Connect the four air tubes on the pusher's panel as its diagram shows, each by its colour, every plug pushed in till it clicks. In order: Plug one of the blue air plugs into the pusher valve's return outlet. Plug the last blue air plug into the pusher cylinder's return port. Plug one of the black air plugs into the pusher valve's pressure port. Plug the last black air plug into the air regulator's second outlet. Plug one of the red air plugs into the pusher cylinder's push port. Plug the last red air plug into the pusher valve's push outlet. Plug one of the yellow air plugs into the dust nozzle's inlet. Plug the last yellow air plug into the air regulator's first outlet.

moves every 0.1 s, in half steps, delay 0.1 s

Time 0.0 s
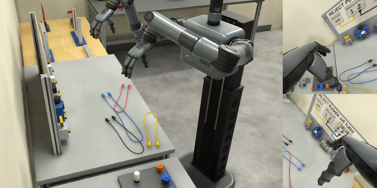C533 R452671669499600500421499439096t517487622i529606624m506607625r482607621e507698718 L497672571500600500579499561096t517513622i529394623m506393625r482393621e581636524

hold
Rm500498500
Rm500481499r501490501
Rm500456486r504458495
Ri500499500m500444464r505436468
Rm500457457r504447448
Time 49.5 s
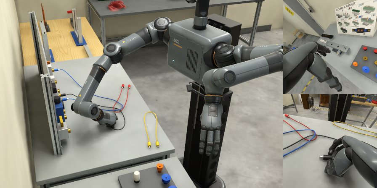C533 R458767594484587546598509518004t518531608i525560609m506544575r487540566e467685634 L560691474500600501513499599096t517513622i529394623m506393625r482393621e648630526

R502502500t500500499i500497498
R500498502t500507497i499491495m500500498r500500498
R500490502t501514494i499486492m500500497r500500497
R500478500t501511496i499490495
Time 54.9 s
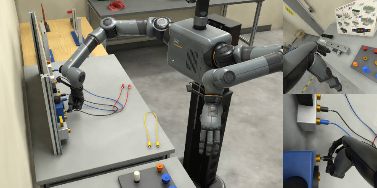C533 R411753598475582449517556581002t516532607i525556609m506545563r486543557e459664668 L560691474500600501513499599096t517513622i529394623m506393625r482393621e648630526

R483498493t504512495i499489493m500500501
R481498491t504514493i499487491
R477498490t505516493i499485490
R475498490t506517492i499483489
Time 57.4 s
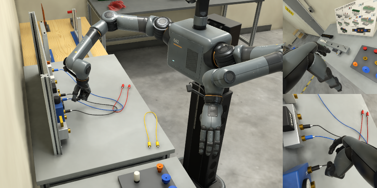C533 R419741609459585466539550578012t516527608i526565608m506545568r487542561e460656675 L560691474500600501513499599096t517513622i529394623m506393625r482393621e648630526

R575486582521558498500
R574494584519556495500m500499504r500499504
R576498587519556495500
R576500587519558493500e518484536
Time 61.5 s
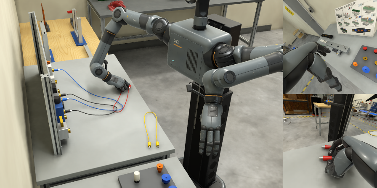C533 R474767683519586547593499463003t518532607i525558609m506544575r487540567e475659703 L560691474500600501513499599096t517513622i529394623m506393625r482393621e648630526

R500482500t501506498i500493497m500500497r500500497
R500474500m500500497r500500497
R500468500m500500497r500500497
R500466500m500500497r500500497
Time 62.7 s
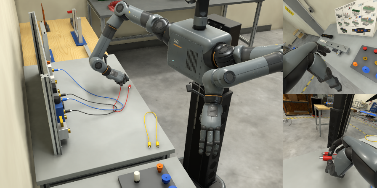C533 R474756683519586547593499463002t517532608i525556609m506544564r487541557e478652706 L560691474500600501513499599096t517513622i529394623m506393625r482393621e648630526

R445450498497452506500
R433444498495442507500t501507497i499493496
R425452499495438507500t501508496i499492495e494480489
R419466500495436507500t502510495i499490494
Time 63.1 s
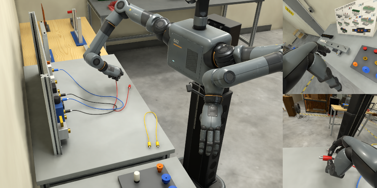C533 R463747683500588547600502495002t517532608i525556609m506545563r486543556e478649706 L560691474500600501513499599096t517513622i529394623m506393625r482393621e648630526

R413484499495436505500t502511495i499489493
R408496502493438503500t503513494i499488492
R404504501493438503500t503514493i499486491
R402506501491436503500
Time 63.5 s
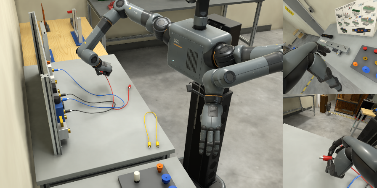C533 R443742683477590537591507541002t516532607i525556609m506545563r486543556e476647703 L560691474500600501513499599096t517513622i529394623m506393625r482393621e648630526

R402508501491436503500t503515493i499485491
R402510503491436503500
R402510503492436501500
R402512503492436499500
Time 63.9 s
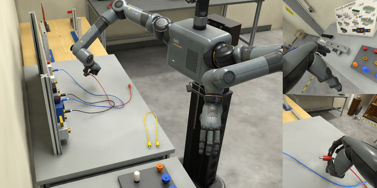C533 R422744682463592517563511577001t516532607i525556609m506545563r486543556e474648701 L560691474500600501513499599096t517513622i529394623m506393625r482393621e648630526

R403520499492436499500
R408528494492436499500
R417534485492444499500
R430536482494454499500
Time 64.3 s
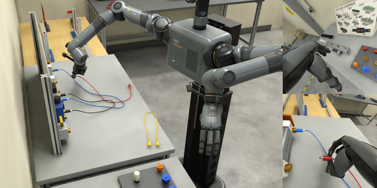C533 R401748681463593494522515596001t516532607i525556609m506545563r486543556e472651699 L560691474500600501513499599096t517513622i529394623m506393625r482393621e648630526

R448524483496472499500e482520476
R466510488e486508477
R481502495e492504486
R494500497t504514494i499487491
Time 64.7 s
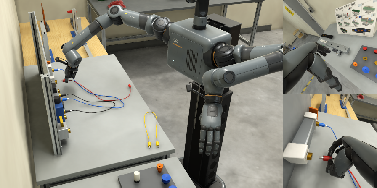C533 R389753677467593484501518598001t516532607i525556609m506545563r486543556e468655694 L560691474500600501513499599096t517513622i529394623m506393625r482393621e648630526

Rt503509496i499491494
Rt503507497i500492495
R498500502t503508497
R490502500t503509496i499490494
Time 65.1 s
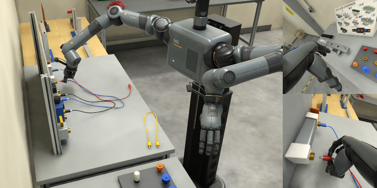C533 R388753677467593483501518598001t516532607i525556609m506545563r486543556e468655693 L560691474500600501513499599096t517513622i529394623m506393625r482393621e648630526

R484502497
R489502496
R496500499
hold
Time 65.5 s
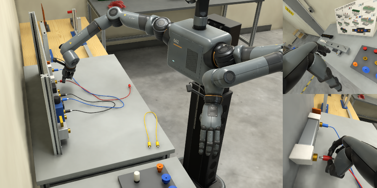C533 R386753677467593483501518598001t517532607i525556609m506545563r486543556e467656692 L560691474500600501513499599096t517513622i529394623m506393625r482393621e648630526

hold
R500500500
R498500498
R494500497
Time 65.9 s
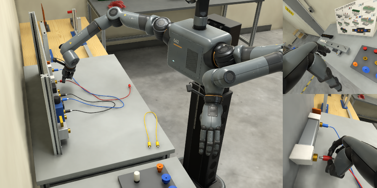C533 R386753677467593483501518598001t517532607i525556609m506545563r486543556e467656692 L560691474500600501513499599096t517513622i529394623m506393625r482393621e648630526

R494500497
R494500497
R494500497
hold
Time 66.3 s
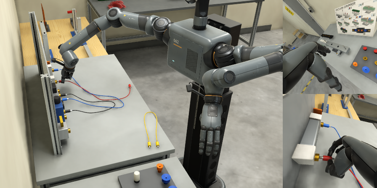C533 R384753676467593483501518598001t517532607i525556609m506545563r486543556e467657691 L560691474500600501513499599096t517513622i529394623m506393625r482393621e648630526

hold
R492498497
R489498494
R483498491t503511496i499488492
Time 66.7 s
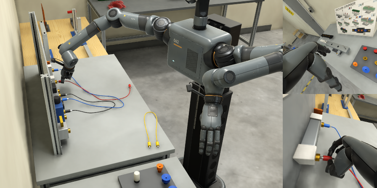C533 R384753676467593483501518598001t516532607i525556609m506545563r486543556e466657690 L560691474500600501513499599096t517513622i529394623m506393625r482393621e648630526

R482498489t503513495i499486491
R478498486t504515493i499485489
R476498486t506516492i499483487
R478498486t507517492i499481486 L498500498
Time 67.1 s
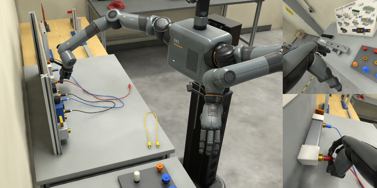C533 R382753675467593484501517598000t514534607i525556609m506545563r486543556e465659688 L560691474500600501513499599096t517513622i529394623m506393625r482393621e648630526

R486500487t508518491i499480485
R493500493
R499500496
R502500498
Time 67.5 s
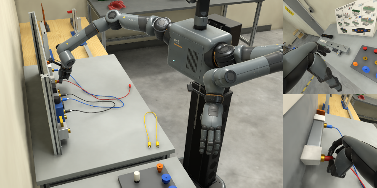C533 R381753675467593484501518598000t514534607i525556609m506545563r486543556e465659688 L560691474500600501513499599096t517513622i529394623m506393625r482393621e648630526

R504500499500498500500
R504500501 L498502500
hold
hold
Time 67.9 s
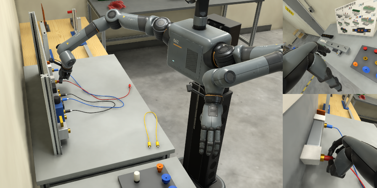C533 R381753675467593483500518598000t514534607i525556610m506545563r486543556e465658688 L560691474500600501513499599096t517513622i529394623m506393625r482393621e648630526

R502500500 L500500500
Rt506514494i499484489
Rt502505498i500494497
R500500500t500499500i500501500 L500500500
Rt500499500
R502498500500502500500t500498500i500502500
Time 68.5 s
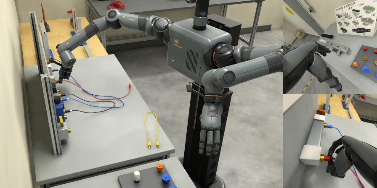C533 R381753675467593483500518598001t514533607i525556610m506545563r486543556e465658688 L560691474500600501513499599096t517513622i529394623m506393625r482393621e648630526

R513476506500508500500t500498500i500503500
R528450511502516502500t501494500i501507499m500500502r500499502 L502500500
R559440509501532504500i501508499m500500506r500499505
R593446504503548505500t502497500m500498507r500499505
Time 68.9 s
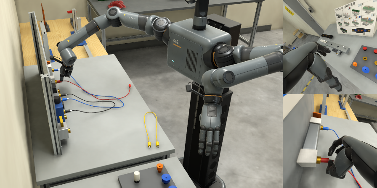C533 R384748676465593486506517598006t514530607i525560610m506545563r486543556e467655692 L560691474500600501513499599096t517513622i529394623m506393625r482393621e648630526

R612462498504554503500i500502500m500499508r500499505
R619480493504556501500t502501500r500499505
R619492493506556501500m500501504r500499505
R619498495506554501500 L498498500
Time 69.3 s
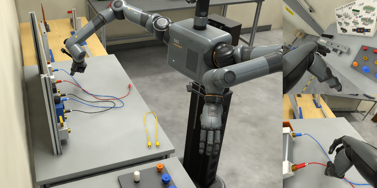C533 R407739677460591502541516590011t516527607i526565609m506543572r487541563e473647699 L560691474500600501513499599096t517513622i529394623m506393625r482393621e648630526

R621500495504554499500m500500502r500499502
R623500493504556499500
R621502493506556499500
R621502493507554497500
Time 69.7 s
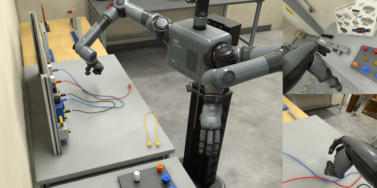C533 R433739676463590521573515567010t517528607i526565609m506544575r487540567e476646703 L560691474500600501513499599096t517513622i529394623m506393625r482393621e648630526

R619502495507556497500
R619506495507556497500
R617518494505558497500
R613534496505558495500
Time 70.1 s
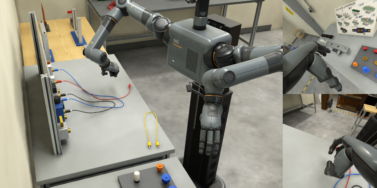C533 R459739675475589538593512533010t517528607i526565609m506543575r487540567e479645706 L560691474500600501513499599096t517513622i529394623m506393625r482393621e648630526

R598558495505558495500
R584574497505556495500e487522494
R561568499503544496500
R541550497500530498500
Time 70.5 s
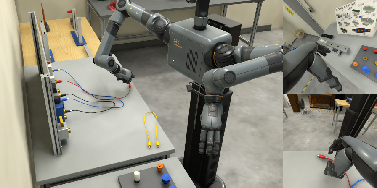C533 R481750675495587549599510493010t517528607i526565609m506543575r487540567e479648706 L560691474500600501513499599096t517513622i529394623m506393625r482393621e648630526

R522528500500518498500
hold
hold
hold
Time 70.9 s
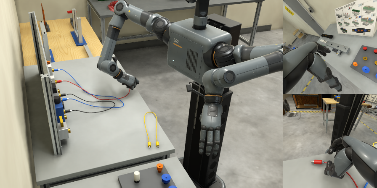C533 R487757675503587550597509478010t517528607i526565609m506543575r487540567e477651705 L560691474500600501513499599096t517513622i529394623m506393625r482393621e648630526

R499514518498500500500
R498530536
R497536538
R497534528498498500500
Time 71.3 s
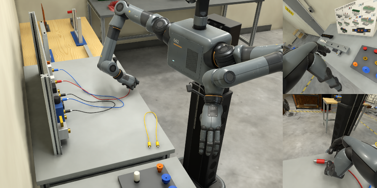C533 R486760679504587549597508478010t517528607i526565609m506543575r487540567e478651706 L560691474500600501513499599096t517513622i529394623m506393625r482393621e648630526

R499528516
R501522506
R500512500
hold
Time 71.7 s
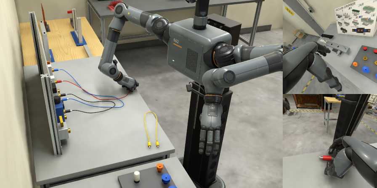C533 R486767683504587549597508479010t517528607i526565609m506543575r487540567e477654705 L560691474500600501513499599096t517513622i529394623m506393625r482393621e648630526

hold
hold
R500502500t500504500i500495500
R500504500
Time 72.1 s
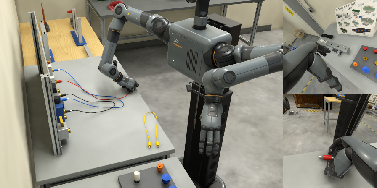C533 R486767683503587548597508479010t517528607i526565609m506543575r487540567e477654705 L560691474500600501513499599096t517513622i529394623m506393625r482393621e648630526

R500504500i500495500
Ri500495500
Rt499502501i499495500
Rt499497501i500499500
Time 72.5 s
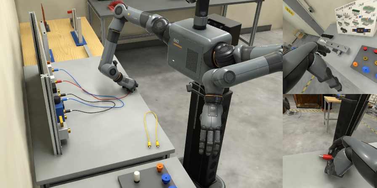C533 R486767683503587548597508479004t518531607i525560609m506543575r487540567e477655705 L560691474500600501513499599096t517513622i529394623m506393625r482393621e648630526

R500500500t500504499i500494497m500500499r500500499
R500496500t501510496i499489493m500500497r500500497
R500488500t502515494i499485491
R500480500t501511496i499490495m500500497r500500497 L500500500
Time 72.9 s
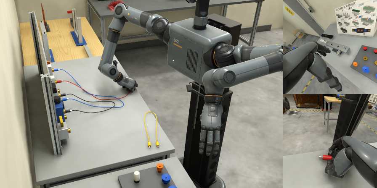C533 R486767683503587548597508479002t517531607i525557608m506544574r487540566e477654705 L560691474500600501513499599096t517513622i529394623m506393625r482393621e648630526

R500472500t502506498i500494497m500500497r500500497
R500466500m500500497r500500497
R500466502m500500497r500500497
R500468500t502507497m500500497r500500497
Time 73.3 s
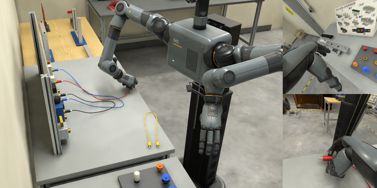C533 R486761683503587548597508479002t516532608i525556608m506544570r487540562e479650707 L560691474500600501513499599096t517513622i529394623m506393625r482393621e648630526

R500480500
Rm500500497r500501498
hold
hold
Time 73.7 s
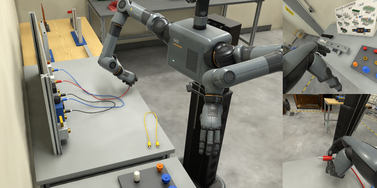C533 R486757683503587548597508479002t516532607i525556608m506544566r487541558e481648709 L560691474500600501513499599096t517513622i529394623m506393625r482393621e648630526

R481480493499486504500m500501498r500501499
R462460485497470506500
R445446480495456507500t502508497i499493497r500501499
R431440476494446509500t503509496i500492496r500501499
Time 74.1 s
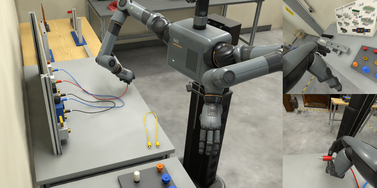C533 R480751681494588547599510493002t516532607i525556608m506545564r487542557e482646709 L560691474500600501513499599096t517513622i529394623m506393625r482393621e648630526

R420450472492442509500t503511496i499491495
R414468471492442509500t503512494i499489493
R408486469493442507500t503514494i499488493
R402498466491442506500t504515493i499487492
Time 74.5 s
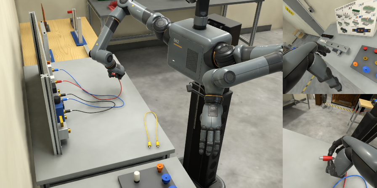C533 R462742674471590533592517535001t515532607i525555608m506545564r486543557e481644707 L560691474500600501513499599096t517513622i529394623m506393625r482393621e648630526

R398506466489442506500m500500499
R398508468489442504500i499487491e480504478
R398508468487442504500
R398508468487442502500
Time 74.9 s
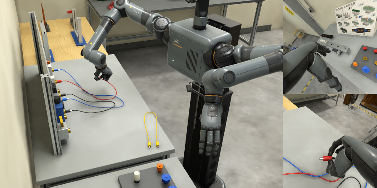C533 R439743666459591510569524568001t515533607i525555608m506545563r486543557e476646703 L560691474500600501513499599096t517513622i529394623m506393625r482393621e648630526

R398512468488442500500
R396514469488442500500
R398520470488442498500
R403530473488442498500
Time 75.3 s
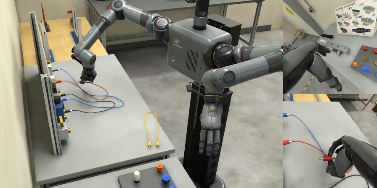C533 R417746658461591484535530589001t515533607i525555608m506545563r486543557e473648699 L560691474500600501513499599096t517513622i529394623m506393625r482393621e648630526

R415536475488450498500
R429536479492462499500
R448524485496480499500
R467510490e488506478
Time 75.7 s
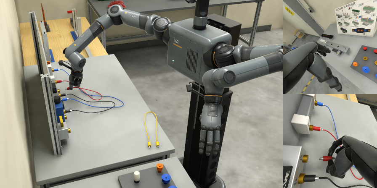C533 R400753652472591468505535594001t515533607i525555608m506545563r486543557e468654693 L560691474500600501513499599096t517513622i529394623m506393625r482393621e648630526

R485502495t505512494i499488492e494502489
R496498497498500502500t504508497i499492495e498500498
R502500500t504505498i499494496
hold
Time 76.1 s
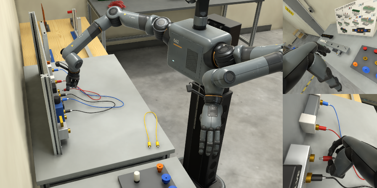C533 R397753651472590467504536593001t515532607i525555609m506545563r486543557e466655690 L560691474500600501513499599096t517513622i529394623m506393625r482393621e648630526

hold
Rt503507497
hold
R498500500500502500500t502509497i499492496
